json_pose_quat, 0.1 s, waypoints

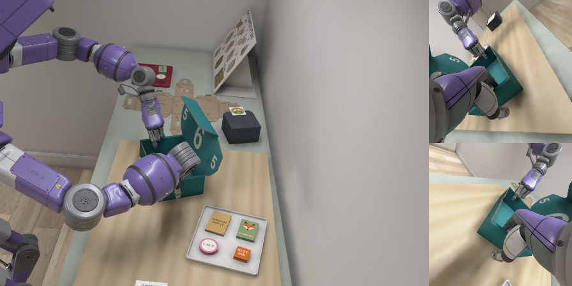R 579 -171 74, 16 -2 -99, 0 100 -2, 25, tips 15 19 124, 15 74 126, 7 43 75, -10 40 66. L 572 90 74, 15 3 -99, 0 100 3, 25, tips 15 -19 124, 15 -74 125, 6 -43 75, -10 -41 66. Base. Camera 234 -1203 1038, 33 74 -58, 94 -33 10
{"right": {"position": [0.579, -0.171, 0.074], "rotation": [0.081, -0.003, 0.997, -0.012], "gripper": 0.025, "thumb": [0.015, 0.019, 0.124], "index": [0.015, 0.074, 0.126], "middle": [0.007, 0.043, 0.075], "ring": [-0.010, 0.040, 0.066]}, "left": {"position": [0.572, 0.090, 0.074], "rotation": [0.078, -0.001, 0.997, 0.015], "gripper": 0.025, "thumb": [0.015, -0.019, 0.124], "index": [0.015, -0.074, 0.125], "middle": [0.006, -0.043, 0.075], "ring": [-0.010, -0.041, 0.066]}, "base": [0.000, 0.000, 0.000]}

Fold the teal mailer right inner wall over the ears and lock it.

{"right": {"position": [0.579, -0.173, 0.072], "rotation": [0.078, 0.002, 0.997, -0.017], "gripper": 0.010, "index": [0.016, 0.064, 0.124], "ring": [-0.010, 0.041, 0.065]}, "left": {"position": [0.573, 0.092, 0.073], "rotation": [0.078, -0.001, 0.997, 0.017], "gripper": 0.010, "thumb": [0.015, -0.020, 0.124], "index": [0.016, -0.064, 0.123]}, "base": [0.007, -0.017, 0.025]}
